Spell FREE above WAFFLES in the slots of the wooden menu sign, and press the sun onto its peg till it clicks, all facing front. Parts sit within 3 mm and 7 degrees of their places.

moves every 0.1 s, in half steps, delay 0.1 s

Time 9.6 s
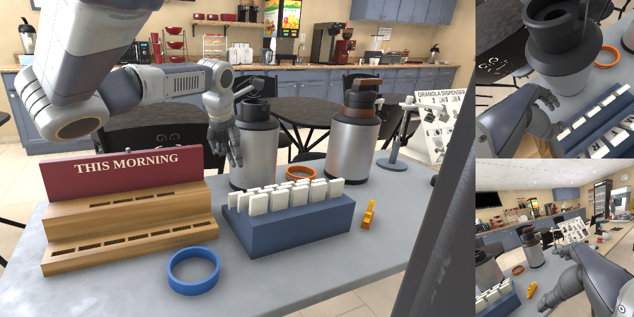C523 R616529340448558562559472576096t515488623i521606624m504606625r487607622l472604602e561539268 L502571416531591474523466409029t515475624i524431626m506431625r490460566l478461560e437519347

L546542468501484515500e536514518
L526536482501490509500
L510522491
hold
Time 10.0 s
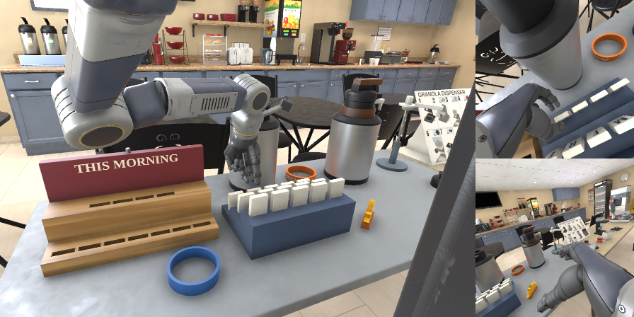C523 R616529340448558562559472576096t515488623i521606624m504606625r487607622l472604602e561539268 L511580410524594477536470412029t515475624i524431626m506431625r490460566l478461560e445522350

hold
hold
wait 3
L498498499
hold
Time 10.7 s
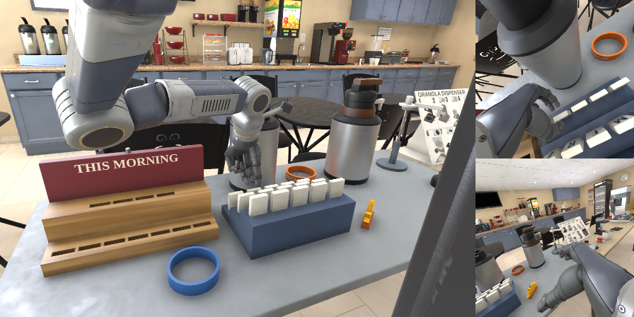C523 R616529340448558562559472576096t515488623i521606624m504606625r487607622l472604602e561539268 L510580410524594477536469412029t515475624i524431626m506431625r490460566l478461560e445523349

hold
hold
L501516496t500495500i500505500m500505500
L502534494499500502500
L502536494t500495500i500506500m500505500
